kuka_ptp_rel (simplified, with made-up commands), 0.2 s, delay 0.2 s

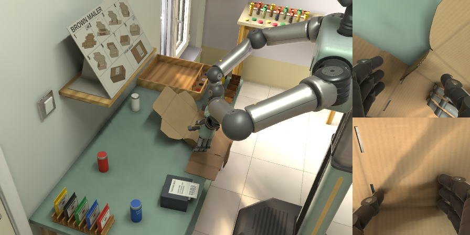R joints 67 13 -101 72 -67 -16 58, 509 -52 820, 1 1 -100, 0 100 1, 88, tips 0 -53 145, 23 49 146, 0 52 146, -23 50 146. L joints 75 45 -109 109 -39 -33 -97, 526 147 902, 40 -19 -90, 46 -80 38, 90, tips 0 57 146, 23 -51 147, 0 -51 147, -23 -51 147. Torso joints 864. Base. Camera 242 1343 2023, 24 -74 -63, -94 -34 4

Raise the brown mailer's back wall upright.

R: GRIP(70.8)
R: SET_middle({middle_x 0.0, middle_y -1.2, middle_z 0.9})
L: PTP_REL {A1 -1.74, A2 1.13, A3 2.89, A4 -3.58, A5 -0.67, A6 8.25, A7 7.62}
L: GRIP(110.8)
